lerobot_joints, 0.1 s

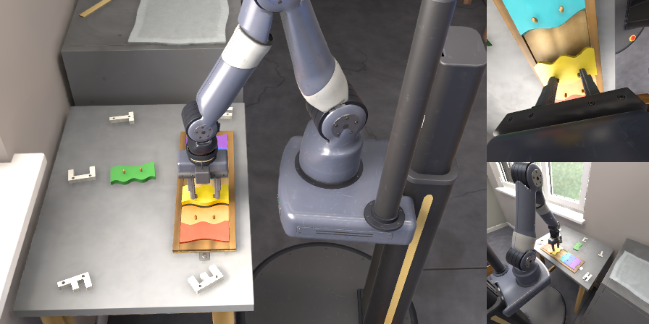R joints -19 30 119 0 31 -78, 350 97 898, 0 0 -100, -99 -12 0, 46. Torso joints 537. Base. Camera 174 1019 1921, 7 -71 -70, -100 -9 0
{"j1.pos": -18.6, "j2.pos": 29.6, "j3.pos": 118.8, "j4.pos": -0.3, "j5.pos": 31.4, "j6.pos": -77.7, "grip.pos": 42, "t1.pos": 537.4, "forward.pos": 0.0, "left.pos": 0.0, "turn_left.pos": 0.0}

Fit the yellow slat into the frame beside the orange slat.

{"j1.pos": -18.5, "j2.pos": 30.9, "j3.pos": 118.8, "j4.pos": -0.4, "j5.pos": 30.1, "j6.pos": -77.8, "grip.pos": 33, "t1.pos": 537.4, "forward.pos": 0.1, "left.pos": -0.1, "turn_left.pos": 0.0}
